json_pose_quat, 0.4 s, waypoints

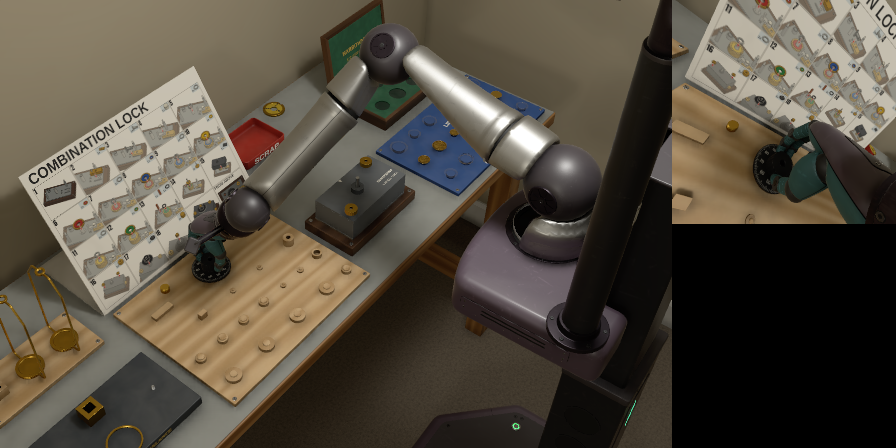R 621 219 28, 0 0 -100, 98 -18 0, 28, tips 15 25 124, 24 69 125, 6 68 125, -10 41 57, -21 41 51. Base. Camera -231 985 1272, 41 -57 -71, -81 -59 0
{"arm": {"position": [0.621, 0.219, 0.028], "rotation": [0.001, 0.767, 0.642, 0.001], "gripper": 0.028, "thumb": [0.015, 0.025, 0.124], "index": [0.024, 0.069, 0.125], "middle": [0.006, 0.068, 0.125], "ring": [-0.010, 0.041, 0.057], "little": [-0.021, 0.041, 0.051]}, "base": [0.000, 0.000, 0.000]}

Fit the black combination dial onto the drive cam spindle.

{"arm": {"position": [0.595, 0.163, 0.070], "rotation": [0.001, 0.749, 0.662, 0.000], "gripper": 0.013, "thumb": [0.017, 0.047, 0.118], "index": [0.022, 0.057, 0.122], "middle": [0.006, 0.058, 0.122], "ring": [-0.011, 0.042, 0.056]}}
